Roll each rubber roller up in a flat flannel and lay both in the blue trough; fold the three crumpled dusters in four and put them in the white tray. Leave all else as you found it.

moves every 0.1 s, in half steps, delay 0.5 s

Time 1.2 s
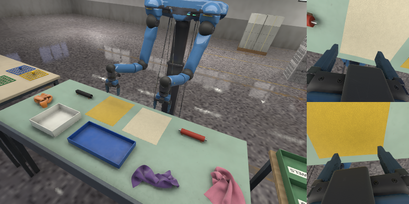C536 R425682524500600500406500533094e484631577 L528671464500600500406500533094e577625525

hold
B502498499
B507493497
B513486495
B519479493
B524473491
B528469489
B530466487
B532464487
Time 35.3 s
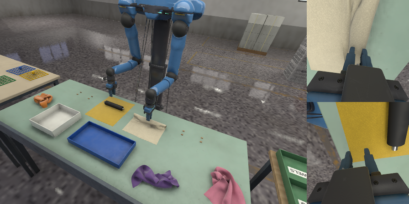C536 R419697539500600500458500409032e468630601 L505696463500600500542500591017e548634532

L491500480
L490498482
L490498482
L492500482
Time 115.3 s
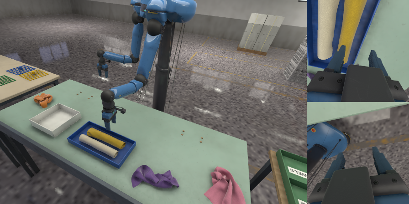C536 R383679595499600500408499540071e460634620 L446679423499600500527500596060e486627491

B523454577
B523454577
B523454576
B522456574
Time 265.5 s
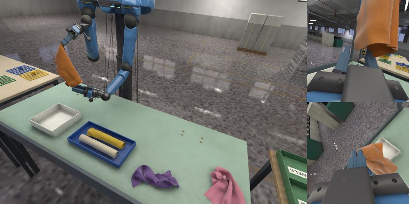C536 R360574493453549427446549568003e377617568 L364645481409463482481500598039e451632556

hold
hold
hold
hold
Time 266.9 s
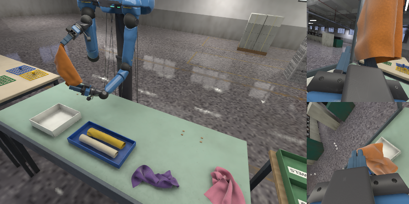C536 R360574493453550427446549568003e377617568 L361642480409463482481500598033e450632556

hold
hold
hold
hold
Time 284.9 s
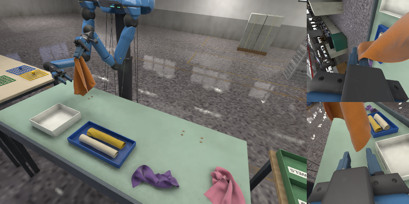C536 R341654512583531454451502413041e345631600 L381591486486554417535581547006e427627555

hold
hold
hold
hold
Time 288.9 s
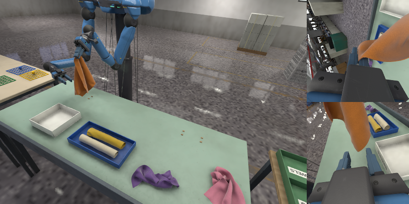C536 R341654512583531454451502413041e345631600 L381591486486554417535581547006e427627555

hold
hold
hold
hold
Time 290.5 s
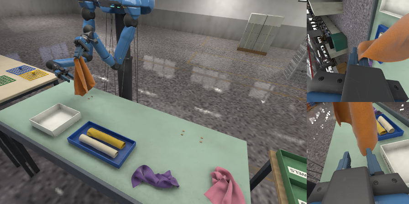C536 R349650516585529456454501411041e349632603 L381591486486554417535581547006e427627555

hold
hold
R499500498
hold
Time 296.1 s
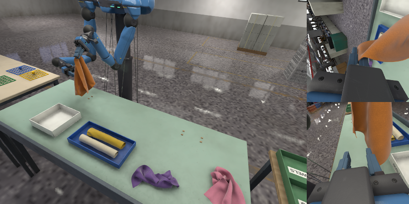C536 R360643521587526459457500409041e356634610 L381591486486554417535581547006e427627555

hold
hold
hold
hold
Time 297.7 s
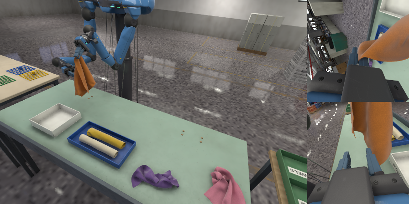C536 R360643521587526459457500409041e356634610 L381591486486554417535581547006e427627555

hold
hold
hold
hold
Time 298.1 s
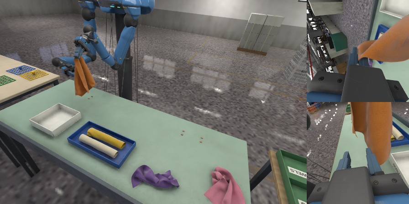C536 R360643521587526459457500409041e356634610 L381591486486554417535581547006e427627555

hold
hold
hold
hold
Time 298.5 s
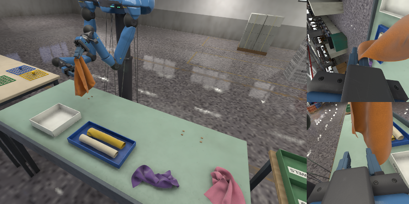C536 R360643521587526459457500409041e356634610 L381591486486554417535581547006e427627555

hold
hold
hold
hold
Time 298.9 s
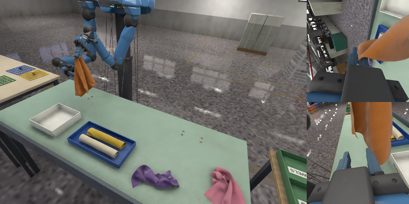C536 R360643521587526459457500409041e356634610 L381591486486555417535581547006e427627555

hold
hold
hold
hold
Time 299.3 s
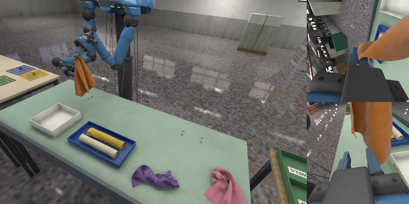C536 R360643521587526459457500409041e356634610 L381591486486554417535581547006e427627555

hold
hold
hold
R513496496499498496497
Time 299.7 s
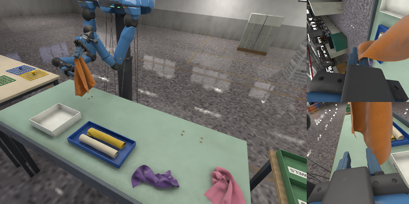C536 R360643521587526459457500409041e356634610 L381591486486554417535581547006e427627555

R528494489496498495500
R536492486496500493500
R539492485497502490500
R539494485498500492500
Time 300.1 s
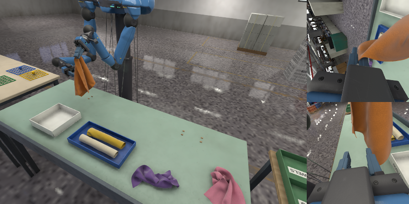C536 R360643521587526459457500409041e356634610 L381591486486554417535581547006e427627555

R536496486496500495500
R531498486
R529502486
R527504487
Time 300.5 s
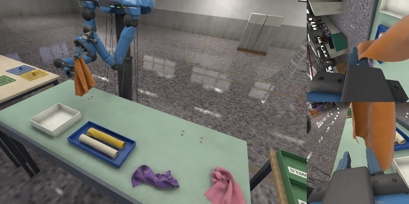C536 R366642519589521459458500409038e356634610 L381591486486554417535581547006e427627555

R523504488
R520504491
R516504493
R510502497
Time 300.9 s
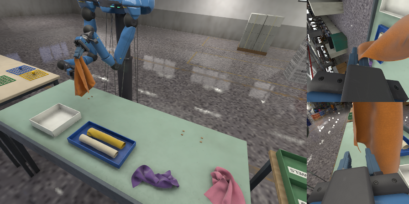C536 R374641516589517459458500409038e358634611 L381591486486554417535581547006e427627555

hold
hold
hold
hold
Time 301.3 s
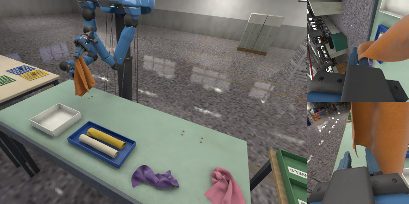C536 R379642513589517458458500409038e358634611 L381591486486554417535581547006e427627555

hold
hold
hold
hold
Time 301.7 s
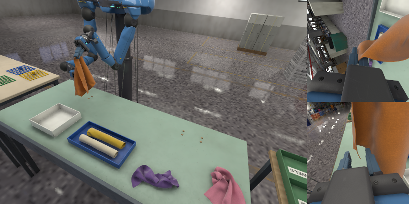C536 R380643513589517458458500409038e358634611 L381591486486554417535581547006e427627555

hold
hold
hold
hold
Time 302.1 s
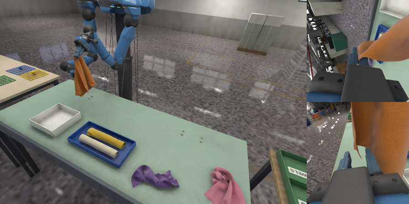C536 R380643513589517458458500409038e358634611 L381591486486554417535581547006e427627555

hold
hold
hold
hold
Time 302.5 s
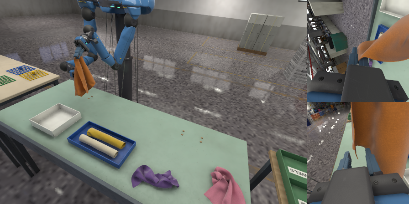C536 R380643513589517458458500409038e358634611 L381591486486554417535581547006e427627555

hold
hold
hold
hold
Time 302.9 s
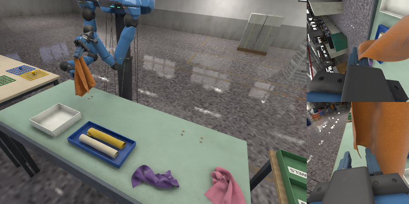C536 R380643513589517458458500409038e358634611 L381591486486554417535581547006e427627555

hold
hold
hold
hold
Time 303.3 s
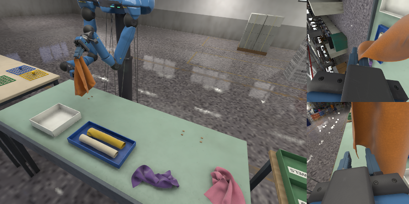C536 R380643513589517458458500409038e358634611 L381591486486554417535581547006e427627555

hold
hold
hold
hold
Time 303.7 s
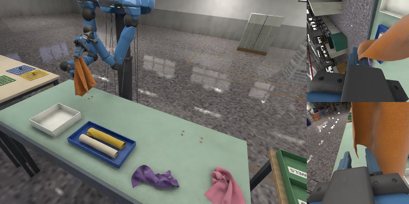C536 R380643513589517458458500409038e358634611 L381591486486555417535581547006e427627555

hold
hold
hold
hold
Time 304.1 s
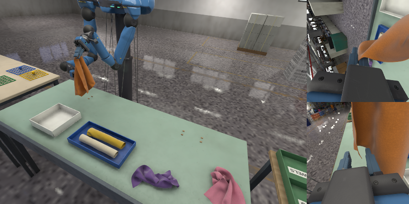C536 R380643513589517458458500409038e358634611 L381591486486554417535581547006e427627555

hold
hold
hold
hold
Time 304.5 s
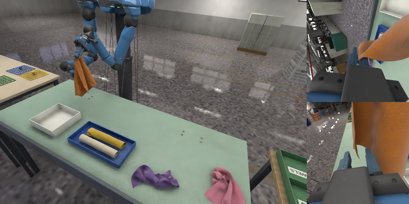C536 R380643513589517458458500409038e358634611 L381591486486554417535581547006e427627555

hold
hold
hold
hold
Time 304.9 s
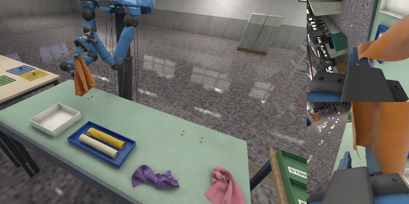C536 R380643513589517458458500409038e358634611 L381591486486554417535581547006e427627555

hold
hold
hold
hold
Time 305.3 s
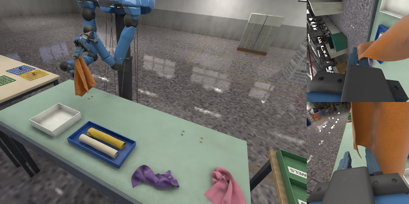C536 R380643513589517458458500409038e358634611 L381591486486554417535581547006e427627555

hold
hold
hold
hold
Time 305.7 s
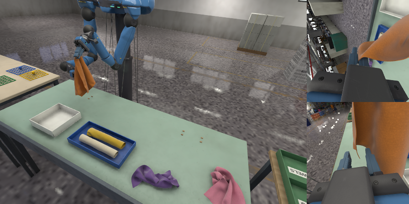C536 R380643513589517458458500409038e358634611 L381591486486554417535581547006e427627555

hold
hold
hold
hold
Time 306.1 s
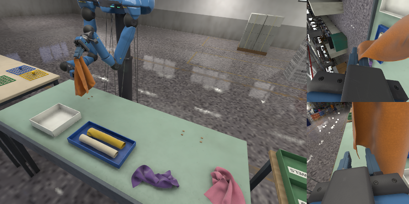C536 R380643513589517458458500409038e358634611 L381591486486554417535581547006e427627555

R500500500500500500480
hold
hold
hold
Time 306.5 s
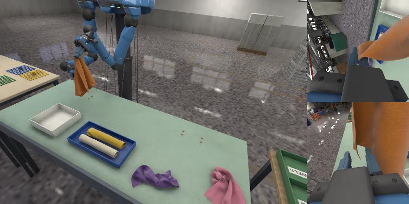C536 R380643513589517458458500409038e358634611 L381591486486554417535581547006e427627555

R500498500500500500483
hold
hold
hold
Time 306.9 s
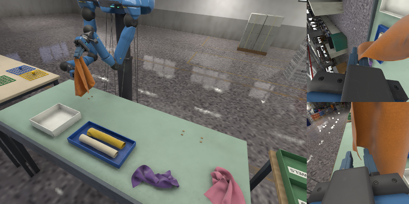C536 R380643513589517458458500409023e358634611 L381591486486554417535581547006e427627555

hold
hold
hold
hold
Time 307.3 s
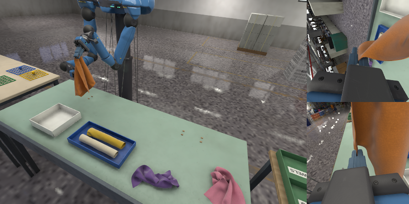C536 R380642513589517458458500409002e358634611 L381591486486554417535581547006e427627555

hold
hold
hold
hold
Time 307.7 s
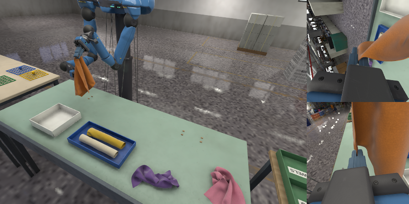C536 R380642513589517458458500409002e358634611 L381591486486554417535581547006e427627555

hold
hold
hold
R496500501501502508500 L510504499
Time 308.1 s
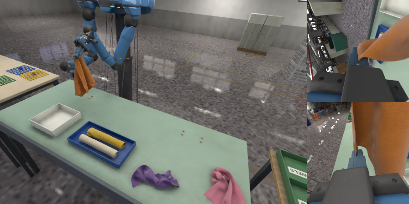C536 R380642513589517458458500409002e358634611 L381591486486554417535581547006e427627555

R493500504502504518500 L522508495502498499500
R491500505504506524500 L527510493503498497500
R491500505504508526500 L532510494
R492498507502508527500 L534512493503498497500
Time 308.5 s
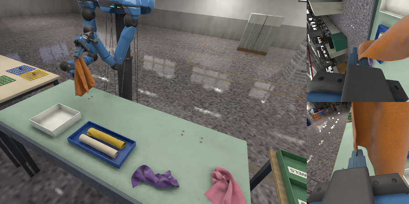C536 R380642513589517458458500409002e358634611 L381591486486554417535581547006e427627555

R489498506501508529500 L534514493503498497500
R489498504503508528500 L534514493503498497500
R489496504502508527500 L532514494503498497500
R490496503502508527500 L529514493503498495500
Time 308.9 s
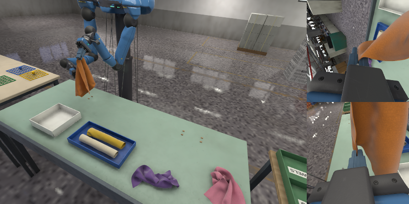C536 R378643513584531456455495411002e359634612 L386593484487556418535580549006e430628555

R490496503502508527500 L528516495
R490494503500508527500 L528516497501500497500
R490494501500508525500 L530516496503498497500
R492494501502508525500 L530518496503498497500
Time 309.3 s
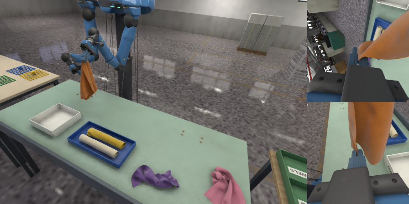C536 R376642515573548452451487414002e360634615 L393596483490558419537578551006e435629556

R492492501502508527500 L528518497503498497500
R492492501500508527500 L527518498
R492492501500508525500 L527520498501498497500
R494492500500508525500 L527520500503498497500
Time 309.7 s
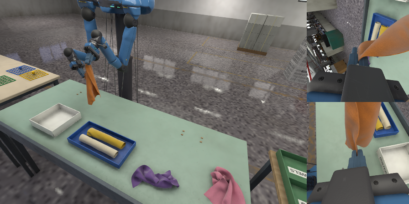C536 R374641515560561448450479416002e361634617 L399600482491559420538576552006e439631557

R494490500500508527500 L527520500503500497500
R494490500502508527500 L527520500503500497500
R495488497502508525500 L527522500503498497500
R495488497500506525500 L525522500
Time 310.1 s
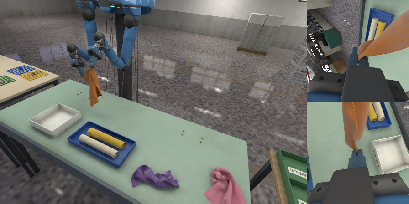C536 R372640515541573446450468419002e361634617 L406604481494561421539574555006e444632559

R493488498500508525500 L526522502501498497500
R493488498500508525500 L526522502501498496500
R494486496500508527500 L524524503503498497500
R494486496500508527500 L524526503503498497500
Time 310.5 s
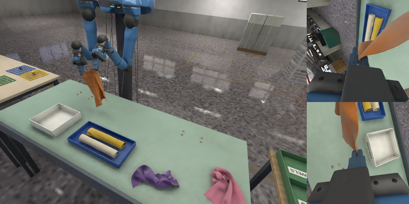C536 R370638515523580444452459422002e361634615 L412609481496563423540572557006e449633563

R494486494499508528500 L524528503503498497500
R496484493499510530500 L527530504503498497500
R498482492500510532500 L525532507503500497500
R499482492499508530500 L523532507503500495500
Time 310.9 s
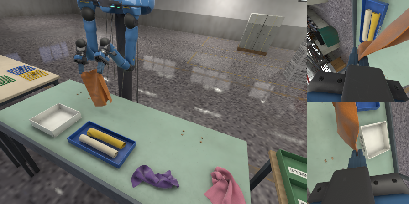C536 R369635514503582443457450425002e362634612 L418614481499564423541570558006e455634567

R500482494498508526500 L523528505503498495500
R498486494499508521500 L518522505
R498488494500506519500 L514518504
R499494498499502511500 L508510504
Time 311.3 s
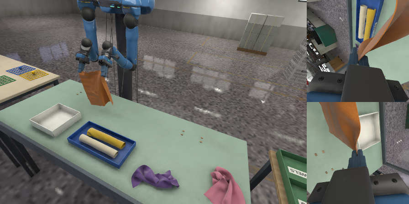C536 R367632513481581444464441428002e364634608 L423621482501566425542568560006e459634573

L503504501502500499500
hold
hold
hold
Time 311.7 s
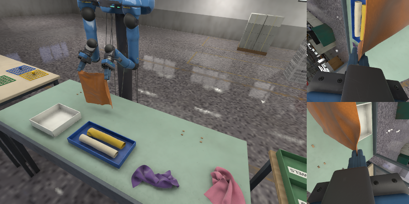C536 R367628512463575445472434430002e367633604 L428627483503567426543566562006e463634578

hold
L500498500
hold
hold
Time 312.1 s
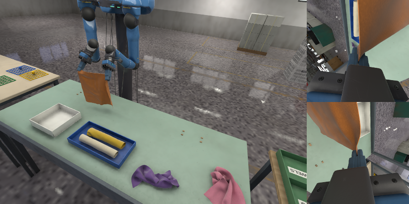C536 R367628511460573445473433430002e367633603 L428628483503568427543565562006e464634580

hold
hold
hold
hold
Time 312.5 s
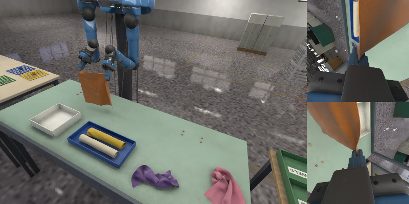C536 R367628511461573445473433430002e367633603 L428628483503568427543565562006e464634580

hold
hold
hold
hold
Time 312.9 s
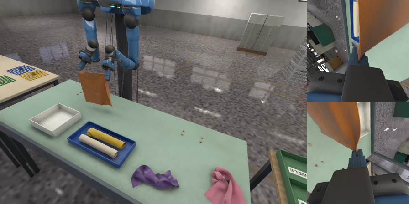C536 R367628511461573445473433430002e367633603 L428628483503568427543565562006e464634579

hold
hold
hold
hold
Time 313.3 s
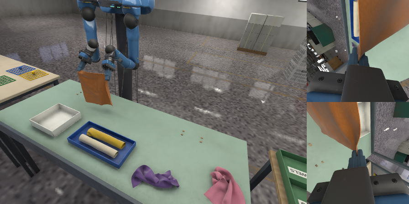C536 R367628511461573445473433430002e367633603 L428628483503568427543565562006e464634579

hold
hold
hold
hold
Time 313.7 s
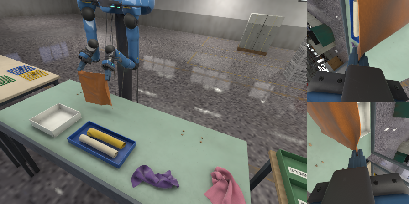C536 R367628511461573445473433430002e367633603 L428628483503568427543565562006e464634579

hold
hold
hold
hold
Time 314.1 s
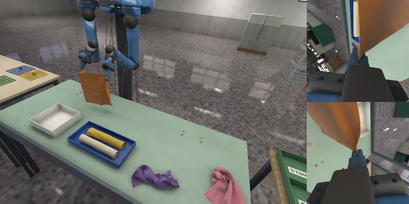C536 R367628511461573445473433430002e367633603 L428628483503568427543565562006e464634580

hold
hold
hold
hold
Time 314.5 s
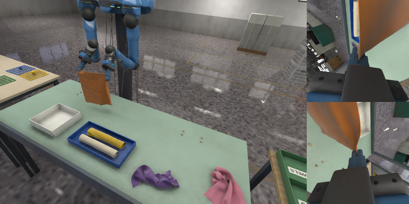C536 R367628511461573445473433430002e367633603 L428628483503568427543565562006e464634579

hold
hold
hold
hold
